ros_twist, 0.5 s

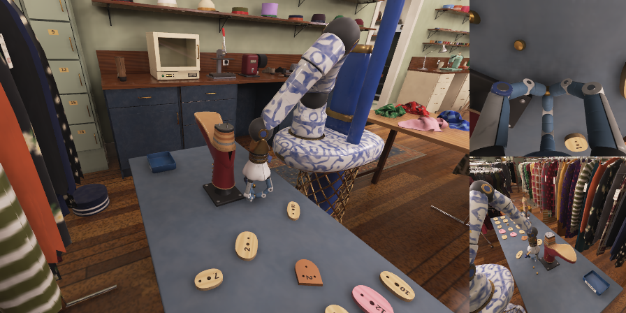R 426 160 770, 0 0 -100, 0 100 0, 7, tips 0 -12 132, 10 6 132, -10 6 132. Base. Camera 803 688 1257, -43 -78 -46, -88 47 4

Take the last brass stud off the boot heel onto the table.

twist: {linear: {x: 0.001, y: 0.000, z: -0.017}, angular: {x: 0.00, y: 0.00, z: 0.00}}
gripper: {position: 0.010}
thumb: {thumb_x: 0.000, thumb_y: -0.034, thumb_z: 0.023}
index: {index_x: 0.041, index_y: 0.023, index_z: 0.037}
middle: {middle_x: -0.043, middle_y: 0.025, middle_z: 0.037}
cmd_vel: {linear: {x: 0.000, y: 0.000}, angular: {z: 0.000}}
